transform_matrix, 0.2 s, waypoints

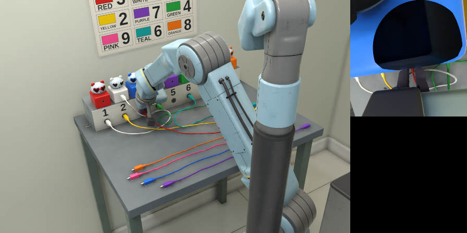R 673 85 39, 53 0 -85, -1 -100 0, 11. Base. Camera -337 468 666, 76 -39 -52, -48 -88 -5
matrix: 0.851 -0.009 0.526 0.673 -0.008 -1.000 -0.004 0.085 0.526 0.000 -0.851 0.039; gripper: 0.011
base: 0.000 0.000 0.000

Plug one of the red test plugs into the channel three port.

matrix: 0.852 -0.010 0.524 0.672 -0.008 -1.000 -0.006 0.085 0.524 0.001 -0.852 0.039; gripper: 0.018
